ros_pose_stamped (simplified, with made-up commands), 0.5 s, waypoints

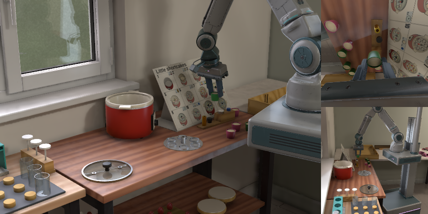R 464 -155 812, -5 -27 -96, 98 -18 0, 34. Base. Camera -368 1485 1343, 53 -79 -31, -83 -55 -1
pose: {position: {x: 0.4640, y: -0.1551, z: 0.8124}, orientation: {x: 0.762, y: 0.632, z: -0.108, w: 0.090}}
gripper: {position: 0.0342}
base: {forward: 0.0000, left: 0.0000, turn_left: 0.000}

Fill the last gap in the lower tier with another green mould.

pose: {position: {x: 0.5443, y: -0.0545, z: 0.8407}, orientation: {x: 0.673, y: 0.726, z: -0.097, w: 0.103}}
gripper: {position: 0.0320}
